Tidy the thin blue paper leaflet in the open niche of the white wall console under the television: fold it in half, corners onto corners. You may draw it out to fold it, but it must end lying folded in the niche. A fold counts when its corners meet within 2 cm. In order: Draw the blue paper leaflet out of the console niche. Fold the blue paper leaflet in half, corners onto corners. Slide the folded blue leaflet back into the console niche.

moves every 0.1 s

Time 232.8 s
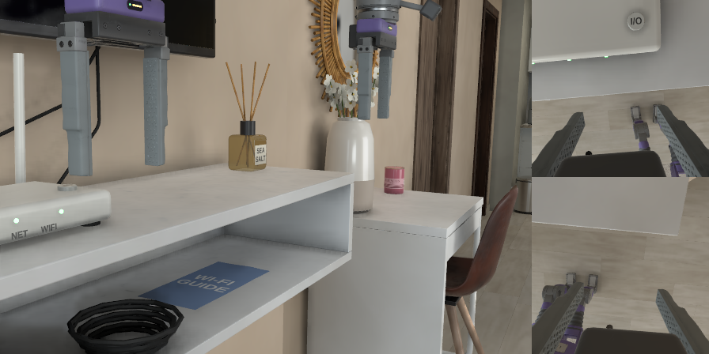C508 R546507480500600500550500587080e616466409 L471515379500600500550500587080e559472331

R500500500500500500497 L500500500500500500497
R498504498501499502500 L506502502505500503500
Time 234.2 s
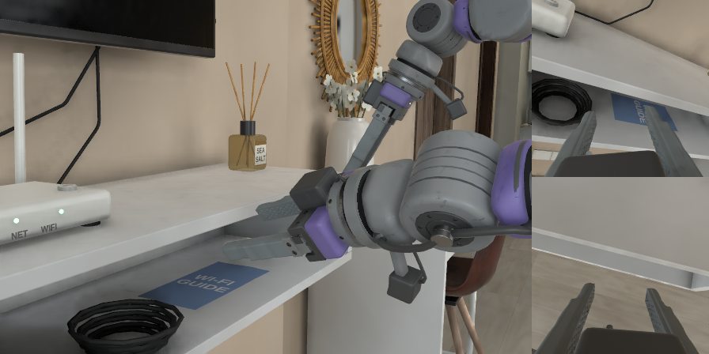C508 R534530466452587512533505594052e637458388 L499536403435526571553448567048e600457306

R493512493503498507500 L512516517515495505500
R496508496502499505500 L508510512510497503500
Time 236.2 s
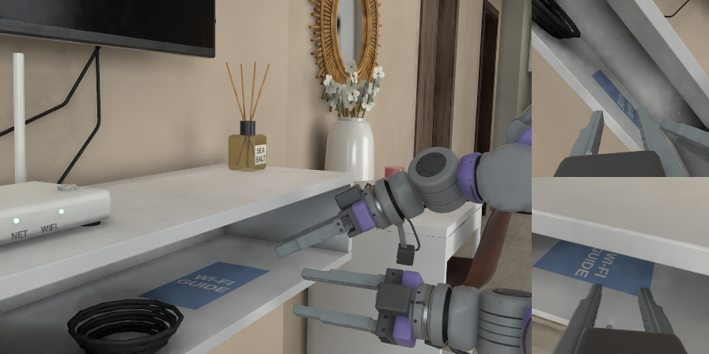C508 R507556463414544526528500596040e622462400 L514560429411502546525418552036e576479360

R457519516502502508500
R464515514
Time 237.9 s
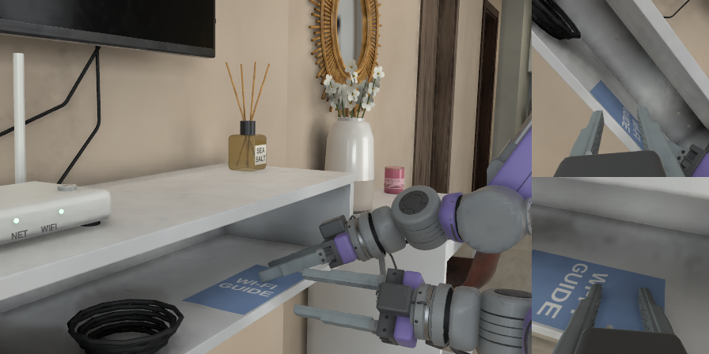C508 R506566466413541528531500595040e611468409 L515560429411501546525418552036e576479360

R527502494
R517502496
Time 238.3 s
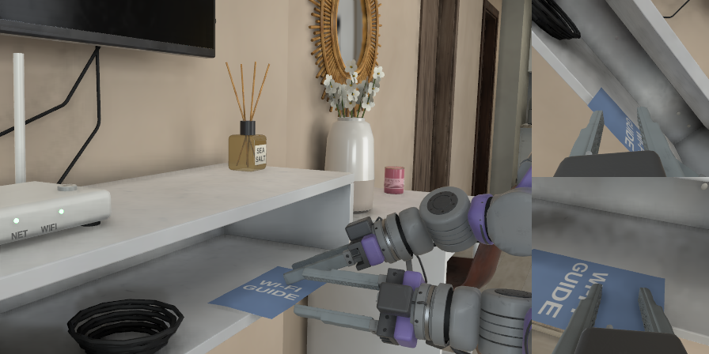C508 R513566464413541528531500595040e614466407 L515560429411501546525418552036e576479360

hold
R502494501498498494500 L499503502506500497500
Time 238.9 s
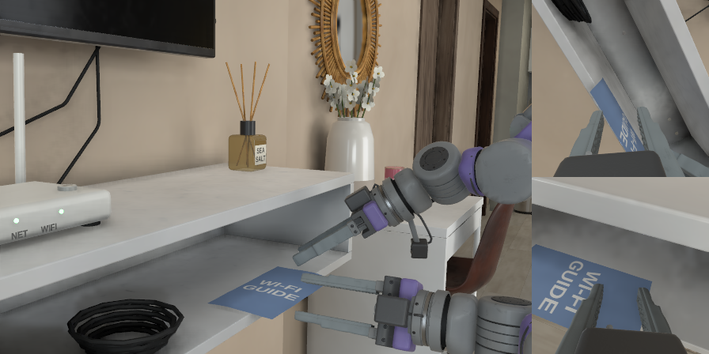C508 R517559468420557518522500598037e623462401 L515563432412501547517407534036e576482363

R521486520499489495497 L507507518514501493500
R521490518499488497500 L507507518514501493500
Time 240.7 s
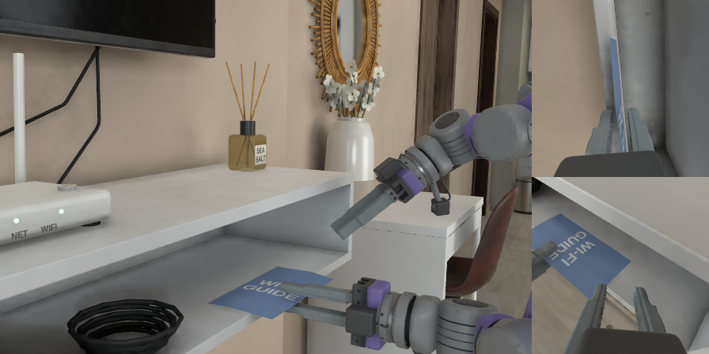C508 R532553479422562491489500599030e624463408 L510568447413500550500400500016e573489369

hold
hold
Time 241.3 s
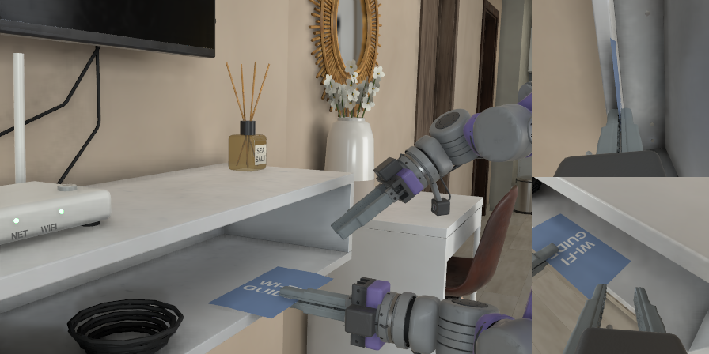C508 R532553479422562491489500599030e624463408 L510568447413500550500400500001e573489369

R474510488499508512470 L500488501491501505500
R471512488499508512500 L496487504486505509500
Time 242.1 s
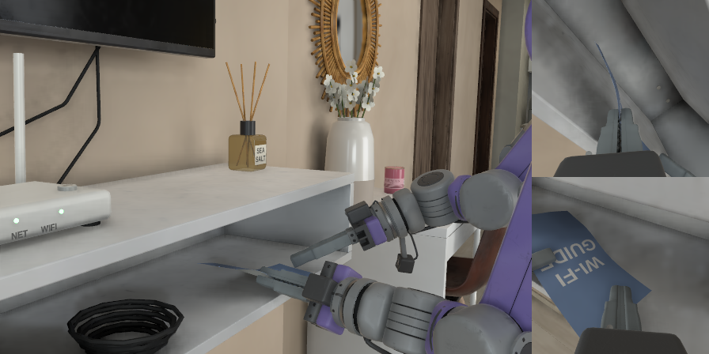C508 R514564475410543503503500600000e614470416 L502563453430500571541418541001e566485361

R499507500 L500500502476502524500
L502500503470501530500
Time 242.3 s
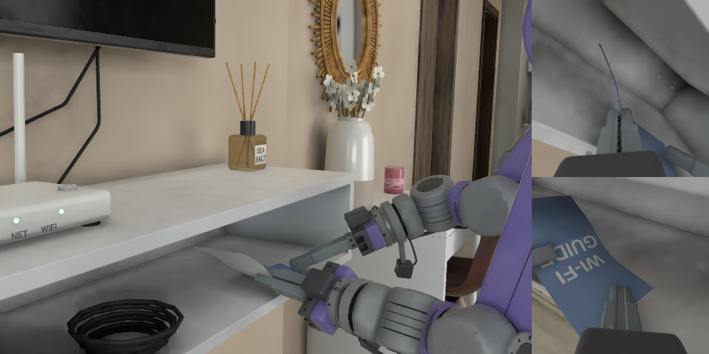C508 R514566475409542503504500600000e613471417 L502562453431500572555436553001e566485360

R500502500 L503500503465502537500
R500502500500499500500 L504500504462502540500
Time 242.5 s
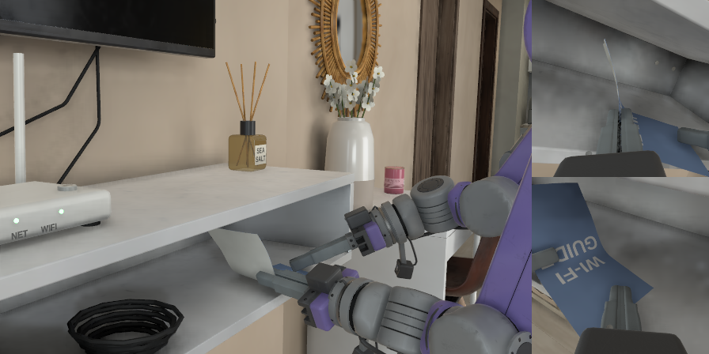C508 R514566475409542503504500600000e613471417 L503562454432500573569468565001e566485360

L504500505462502541500
L505500505462503541500
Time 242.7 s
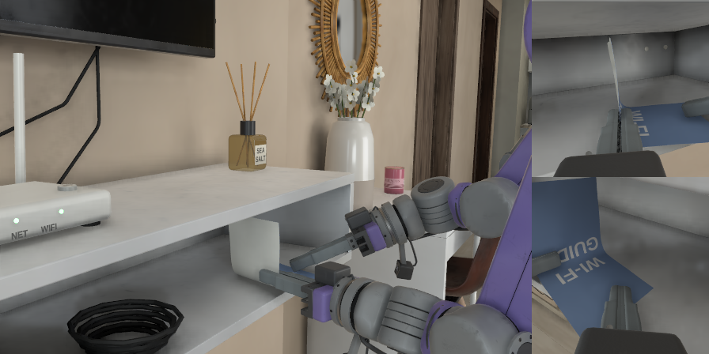C508 R514566475409541503503500600000e613471418 L504562455433500574574509567001e566485360

R500502500500500499500 L505501505462503541500
L504502505464502540500
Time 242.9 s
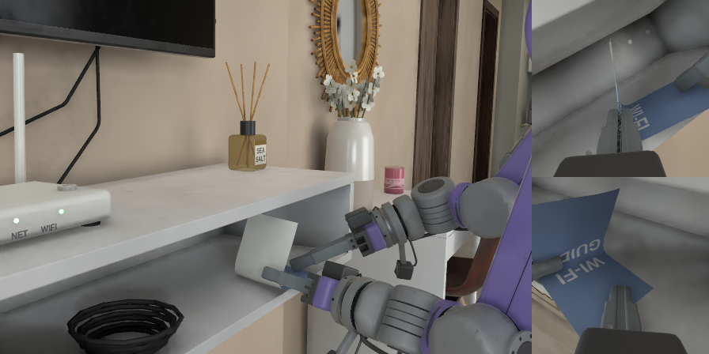C508 R514566475409541503503500600000e613471418 L505563456434501575566549557001e566485360

L504502505466502538500
L504502504470502534500
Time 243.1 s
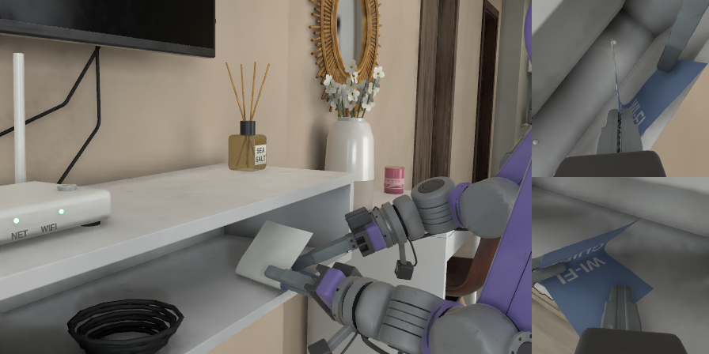C508 R514566475409541503503500600000e613471418 L506563457435501576549578540001e566485361

L503501503476501528500
R502498500 L501501502484501518500
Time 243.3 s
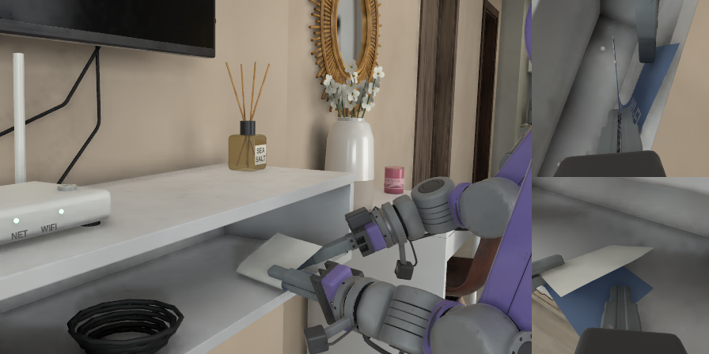C508 R514566475409541503503500600000e613471418 L507563457436501577530592524001e567485361

R506494500 L501501501491500510500
R519492500500500498500 L501501501493500508500
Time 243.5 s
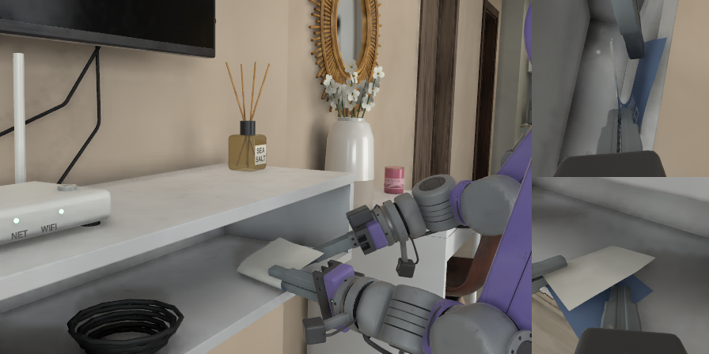C508 R515564475409542503503500600000e614470417 L507564458436502577523596517001e567485361

R531491499500500497524 L501501501492500510500
R531487499500500496500 L502501501490501511500
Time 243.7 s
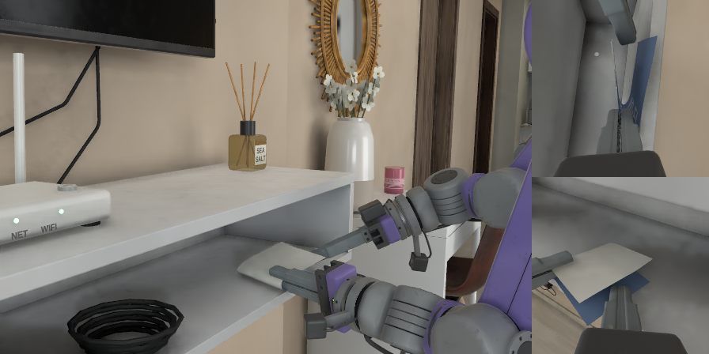C508 R522563474410544503503500600002e617467414 L507564458436502577516598511001e567485361

R522483499500500494500 L502501501490501511500
R511483500500500494500 L501501501492500509500
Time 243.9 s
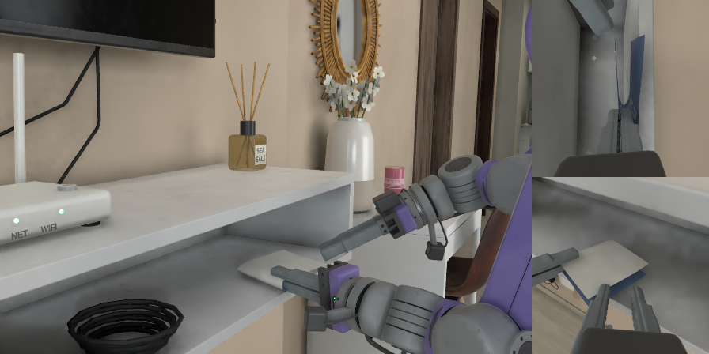C508 R527559474412548503503500600024e621464409 L507564458436502577507600504001e567485361

R504486500500500496500 L500501501494500506500
L500501501497500503500
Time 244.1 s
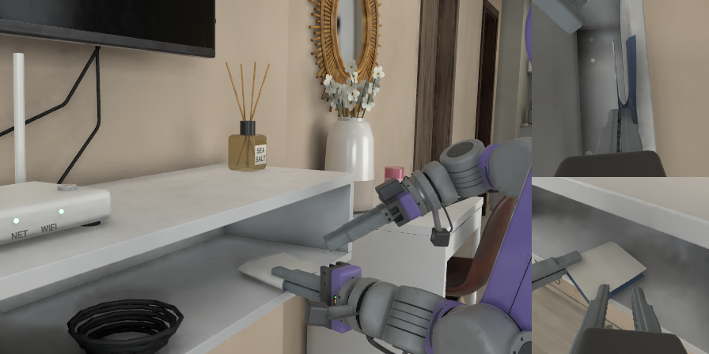C508 R528556474414551503503500600024e624463406 L507564458436502577502600499001e567485362

R500498500
hold
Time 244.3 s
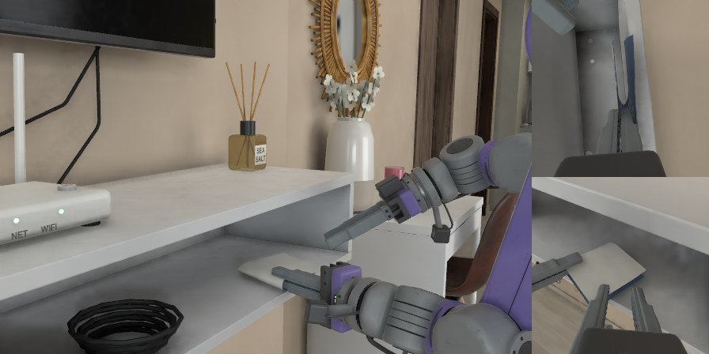C508 R528555474414551503503500600024e624463406 L507564458436502577501600498001e567485362

hold
R488502497500500504500
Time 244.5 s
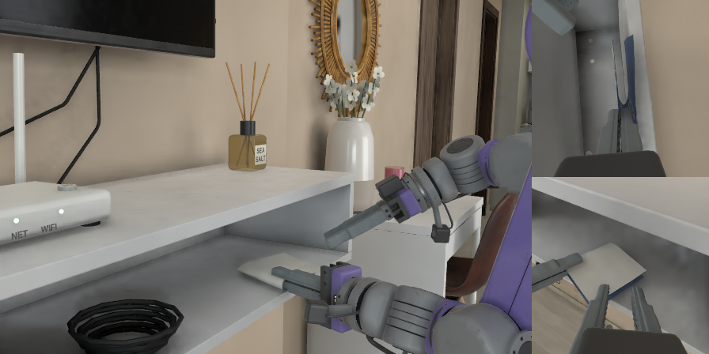C508 R527555474414550503503500600024e624463406 L508564458436502577502600498001e567485362

R477505494500500508500
R469511496500500509500
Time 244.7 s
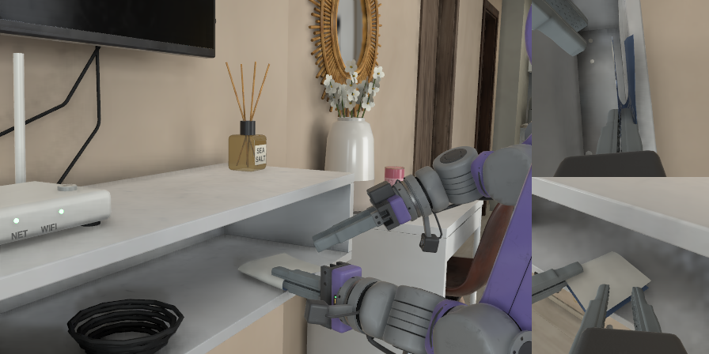C508 R521557473410544503503500600024e621464408 L507564458436502577502600498001e567485362

R467515499500500507500
R475517501
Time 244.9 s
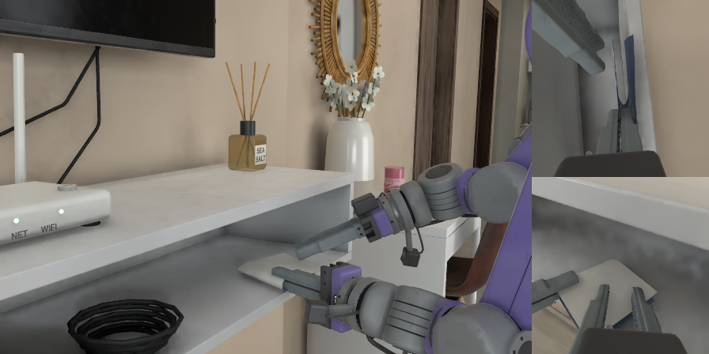C508 R514560473408540503503500600024e616467413 L507564458436502577502600498001e567485362

R486518501500500500500
R494515500500500498500
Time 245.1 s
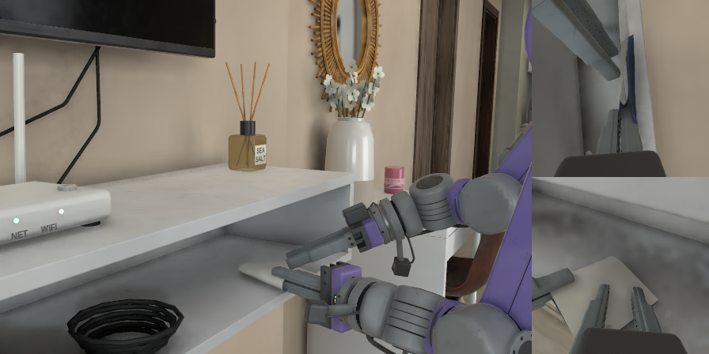C508 R512564473409540503503500600024e613470416 L507564458436502577502600498001e567485362

R499511500500500497500 L500500500500500500510
R501506500 L500499500
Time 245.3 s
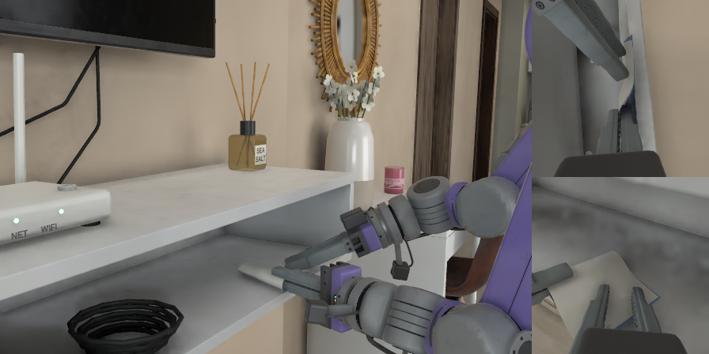C508 R512566473409542503503500600024e612471417 L508564458436502577502600498001e567485362

L500498500499500500500
R500503500
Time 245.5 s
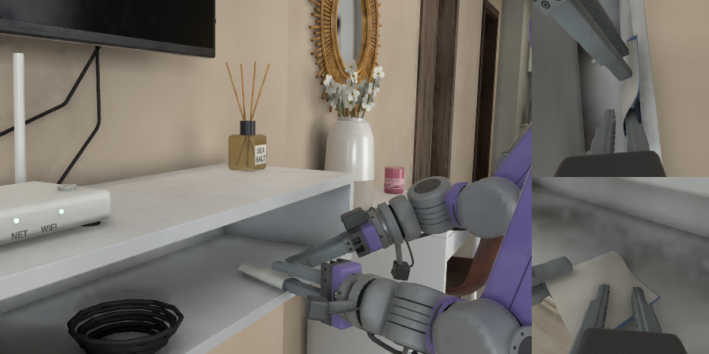C508 R512566473409542503504500600024e612471417 L508563458436503577501600498011e567485361

L500502499
L505501494
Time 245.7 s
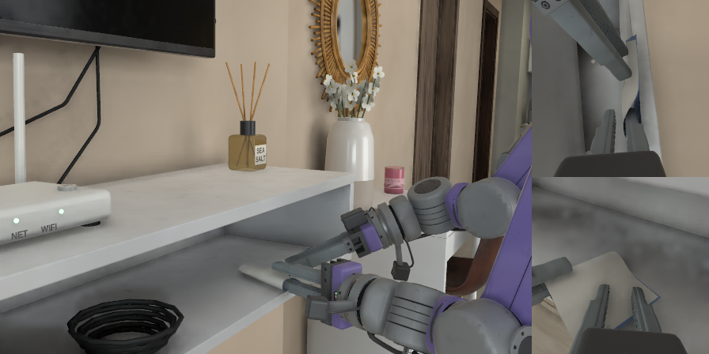C508 R512566473409542503504500600024e612471417 L508563458436503577501600498010e567484361

L510500488500500499500
L514498482
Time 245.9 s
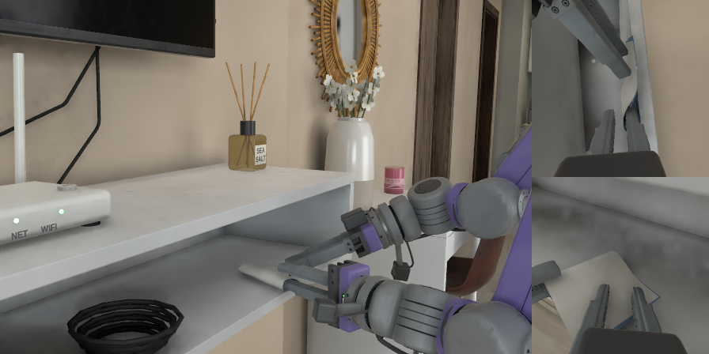C508 R512566473409542503504500600024e612471417 L510563455436503577502600498011e568483360

L515496482
L511490488
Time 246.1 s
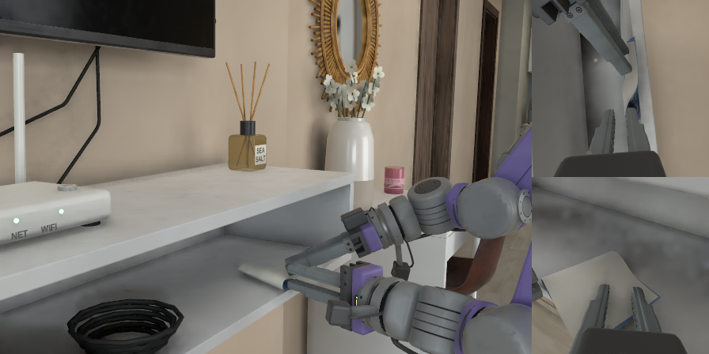C508 R512566473409542503504500600024e612471417 L514562451436503577502600498011e569481359

L505485497499500500488
L496486511
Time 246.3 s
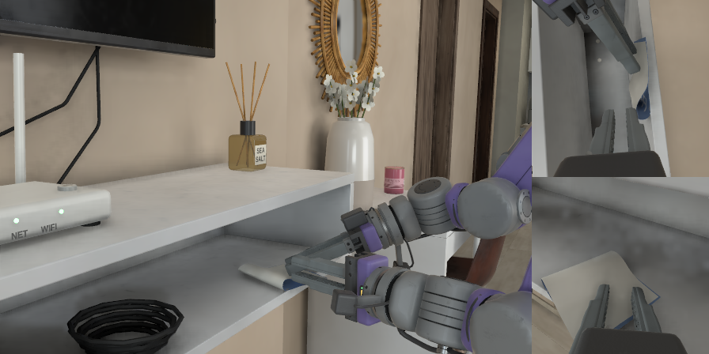C508 R512566473409542503503500600024e612471417 L514558451436504577502600497011e571479356

L487490524
L478495534500500499500
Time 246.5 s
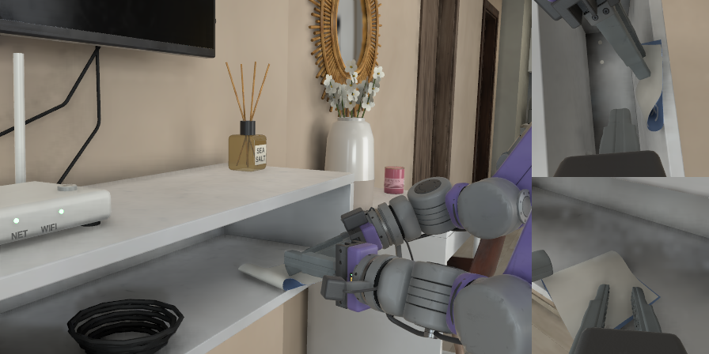C508 R512566473409542503504500600024e612471417 L511556457436504577502600497000e571478355

L473500538
L476505531
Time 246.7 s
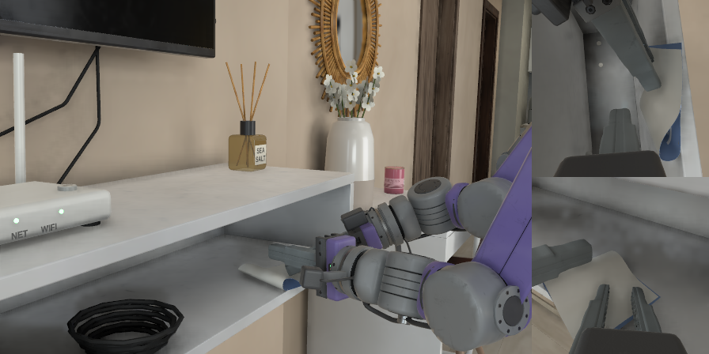C508 R512566473409542503504500600024e612471417 L505557465436505577503600497000e570481358

L481508522499500500500
L487511511
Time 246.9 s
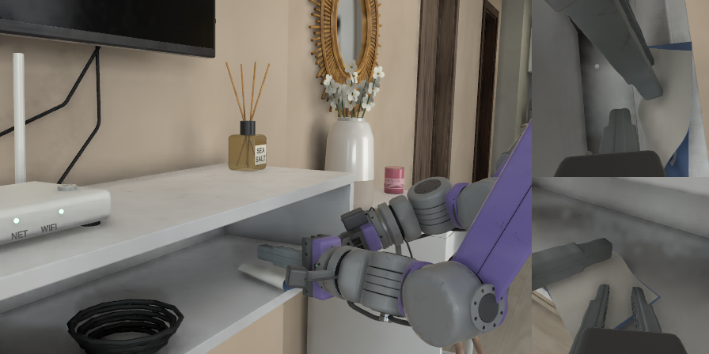C508 R512566473409542503503500600024e612471417 L501558469436505576503600496000e568484360

L491513503
L493512498
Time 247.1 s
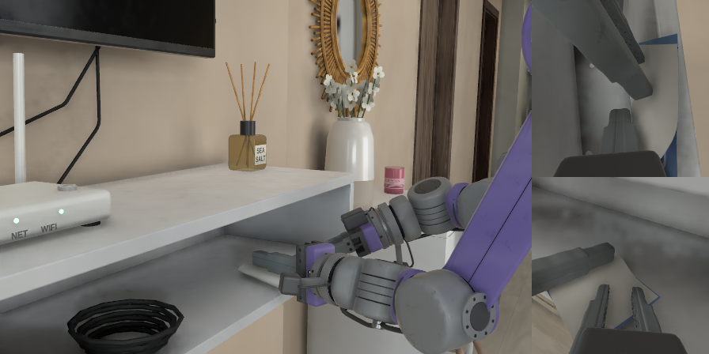C508 R512566473409542503503500600024e612471417 L500561469436505577503600496000e566486362

L493510496
L494507495
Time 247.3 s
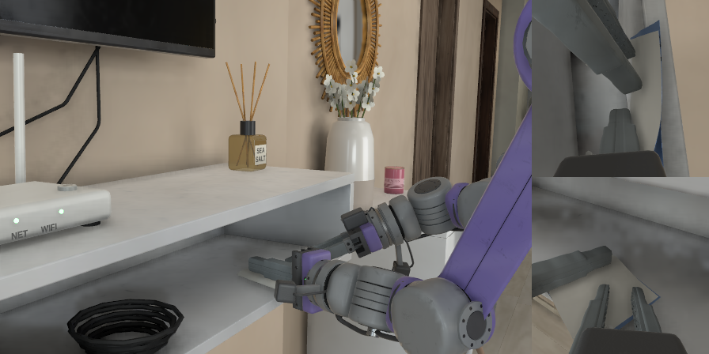C508 R512566473409542503503500600024e612471417 L498563468436505577503600496000e565487363

L495505496
L496505498
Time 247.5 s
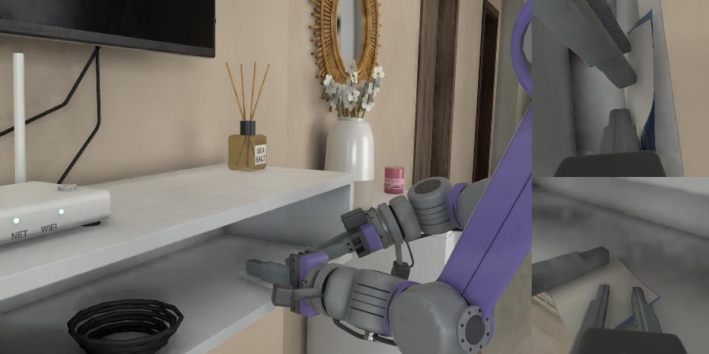C508 R512566473409542503503500600024e612471417 L498564467436505576503600496000e565488363

L498506499
hold
